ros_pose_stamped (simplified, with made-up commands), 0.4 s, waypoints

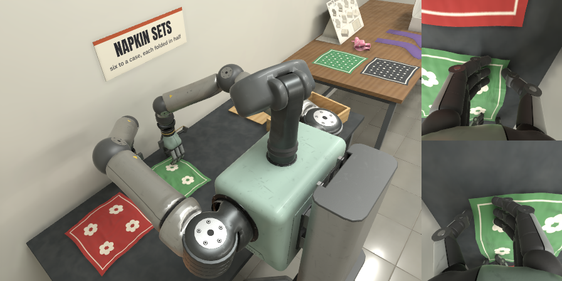R 651 -110 18, -1 0 -100, -100 1 1, 38, tips 0 -45 145, 23 9 146, 0 10 146, -23 9 147. L 660 83 19, 0 -1 -100, 100 1 0, 19, tips 0 27 146, 23 -10 147, 0 -10 147, -23 -10 147. Base. Camera -196 452 934, 56 -53 -64, -73 -67 -9
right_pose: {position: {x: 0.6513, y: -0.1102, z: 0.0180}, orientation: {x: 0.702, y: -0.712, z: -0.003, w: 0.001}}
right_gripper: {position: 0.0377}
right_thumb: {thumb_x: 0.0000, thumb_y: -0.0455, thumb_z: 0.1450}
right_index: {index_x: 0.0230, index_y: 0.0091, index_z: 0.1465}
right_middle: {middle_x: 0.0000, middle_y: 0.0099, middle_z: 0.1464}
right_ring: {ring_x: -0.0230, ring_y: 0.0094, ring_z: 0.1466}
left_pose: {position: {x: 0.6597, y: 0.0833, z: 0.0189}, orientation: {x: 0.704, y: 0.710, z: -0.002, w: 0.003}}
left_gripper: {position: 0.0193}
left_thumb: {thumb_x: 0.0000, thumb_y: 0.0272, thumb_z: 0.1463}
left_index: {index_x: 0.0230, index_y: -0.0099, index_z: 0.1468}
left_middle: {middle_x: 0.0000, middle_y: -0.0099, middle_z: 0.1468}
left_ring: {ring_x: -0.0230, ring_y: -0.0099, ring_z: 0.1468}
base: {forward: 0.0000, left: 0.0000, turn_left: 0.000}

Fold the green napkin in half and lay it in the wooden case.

right_pose: {position: {x: 0.6513, y: -0.1105, z: 0.0168}, orientation: {x: 0.703, y: -0.712, z: -0.003, w: 0.001}}
right_gripper: {position: 0.0379}
right_thumb: {thumb_x: 0.0000, thumb_y: -0.0456, thumb_z: 0.1447}
right_index: {index_x: 0.0230, index_y: 0.0095, index_z: 0.1469}
right_middle: {middle_x: 0.0000, middle_y: 0.0105, middle_z: 0.1464}
right_ring: {ring_x: -0.0230, ring_y: 0.0101, ring_z: 0.1465}
left_pose: {position: {x: 0.6581, y: 0.0833, z: 0.0172}, orientation: {x: 0.705, y: 0.710, z: -0.005, w: 0.001}}
left_gripper: {position: 0.0000}
left_thumb: {thumb_x: 0.0000, thumb_y: -0.0017, thumb_z: 0.1395}
left_index: {index_x: 0.0230, index_y: -0.0092, index_z: 0.1462}
left_middle: {middle_x: 0.0000, middle_y: -0.0093, middle_z: 0.1462}
base: {forward: 0.0000, left: -0.0003, turn_left: 0.000}
